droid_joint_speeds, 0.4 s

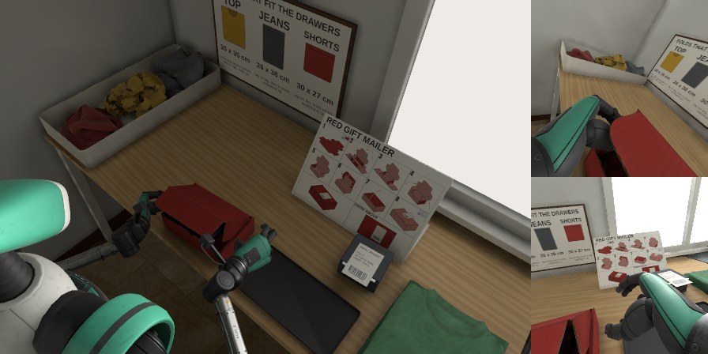R joints 0 54 -25 136 -15 -57 116, 475 -182 936, 61 45 -66, 74 -62 26, 60, tips 15 9 125, 23 84 125, 6 84 125, -10 40 66, -21 39 60. L joints 2 20 -38 120 -49 -69 137, 492 113 893, 83 -33 -44, -38 -92 -4, 0, tips 17 -39 124, 24 -53 126, 6 -51 124, -10 -43 56, -22 -42 51. Torso joints 273. Base. Camera -21 -493 1854, 57 31 -76, 49 -87 1

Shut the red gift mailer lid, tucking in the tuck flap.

[0.46, 0.44, -0.04, -0.05, 0.82, 0.27, -0.68, 0.37, 0.000, 0.000, 0.000, 0.000, 0.000, 0.000, 0.000, 0.000, 0.000, 0.000, 0.000, 0.000, 0.000, 0.000, 0.000, 0.00, 0.00, 0.00, 0.00, 0.00, 0.00, 0.00, 1.00, -0.003, 0.000, 0.000, 0.000, 0.000, 0.000, 0.001, -0.003, 0.001, 0.000, 0.000, 0.000, 0.000, 0.000, 0.000, 0.000, 0.000, 0.000, 0.000]
